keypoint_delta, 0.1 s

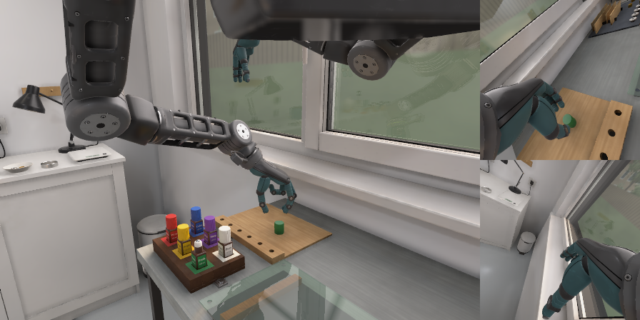R 6 11 1035, 0 100 0, -27 0 96, 96, tips 15 -12 123, 21 106 124, 4 106 125, -13 107 122. L 84 348 767, 0 100 -1, -100 0 -6, 37, tips 15 -21 124, 24 -72 125, 6 -73 125, -10 -40 66. Camera 432, -1 27 96, 100 3 0

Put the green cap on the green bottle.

R500500500500500500500500500 L509505504499500499499500504t501501500i500500500m500500500r500500499
